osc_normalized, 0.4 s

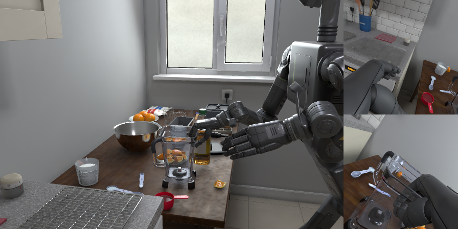R 458 -67 182, 39 -4 -92, 91 -8 40, 0, tips 16 40 123, 22 52 125, 5 53 125, -12 54 121, -28 59 108. L 348 343 338, 38 -68 -62, -91 -41 -10, 96, tips 15 12 123, 21 -106 124, 4 -106 125, -13 -107 122, -28 -104 102. Base. Camera 530 1176 653, 2 -96 -26, -100 -2 -1

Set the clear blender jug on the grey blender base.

[0.004, -0.001, 0.175, -0.002, -0.024, 0.006, 1.00, 0.000, 0.000, 0.000, 0.000, 0.000, 0.000, 0.000, 0.000, 0.000, 0.000, 0.000, 0.000, 0.000, 0.000, 0.000, 0.003, -0.001, -0.001, 0.000, 0.000, 0.000, -1.00, 0.000, 0.000, 0.000, 0.000, 0.000, 0.000, 0.000, 0.000, 0.000, 0.000, 0.000, 0.000, 0.000, 0.000, 0.000, 0.000, 0.000, 0.000]
